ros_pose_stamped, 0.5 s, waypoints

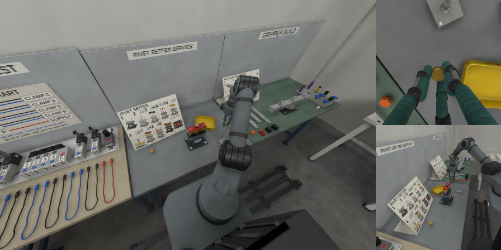R 492 -390 86, 0 1 -100, -30 95 1, 25. Camera 12 138 822, 60 -26 -75, -40 -92 0
pose: {position: {x: 0.4917, y: -0.3903, z: 0.0857}, orientation: {x: 0.152, y: -0.988, z: -0.003, w: 0.002}}
gripper: {position: 0.0250}

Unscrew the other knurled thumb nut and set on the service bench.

pose: {position: {x: 0.4925, y: -0.3924, z: 0.0258}, orientation: {x: 0.116, y: -0.993, z: 0.002, w: 0.000}}
gripper: {position: 0.0154}
